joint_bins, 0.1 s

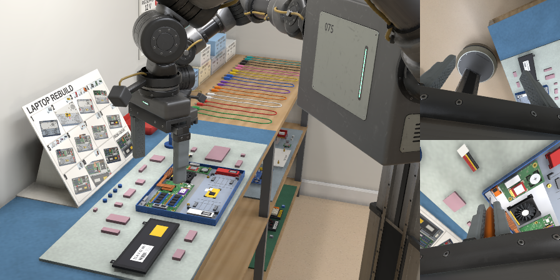R joints 15 89 -49 101 -57 -7 66, 288 -613 89, -1 0 -100, -55 83 0, 14. L joints 132 6 -138 100 -42 35 -159, 531 123 371, 0 0 -100, 34 -94 0, 110. Torso joints 842. Base. Camera 742 982 766, -31 -88 -37, -95 31 4

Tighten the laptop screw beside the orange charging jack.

129 127 129 127 125 128 84 0 128 128 128 128 128 128 128 255 128 128 128 128
